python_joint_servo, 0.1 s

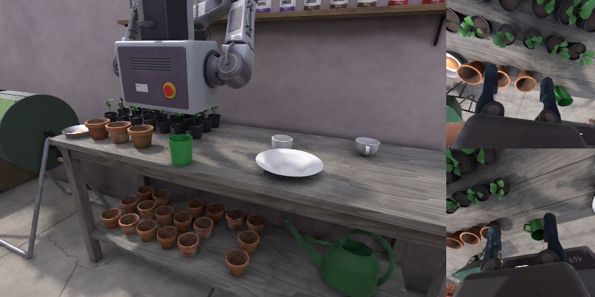R joints 152 -1 73 107 49 -53 29, 253 29 1098, 0 0 -100, 0 -100 0, 72. L joints 170 -18 -43 133 -31 -47 -19, 260 321 1073, 0 0 -100, 0 -100 0, 72. Torso joints 480. Base. Camera -698 -571 1223, 82 43 -38, 46 -89 0
right.servo_j([2.644, -0.014, 1.282, 1.866, 0.852, -0.923, 0.506])
right.gripper.move(0.072)
left.servo_j([2.960, -0.319, -0.752, 2.327, -0.539, -0.824, -0.324])
left.gripper.move(0.072)
torso.move(0.480)
base.move(0.000, 0.000, 0.000)

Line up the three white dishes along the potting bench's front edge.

right.servo_j([2.649, -0.006, 1.265, 1.890, 0.865, -0.924, 0.505])
right.gripper.move(0.032)
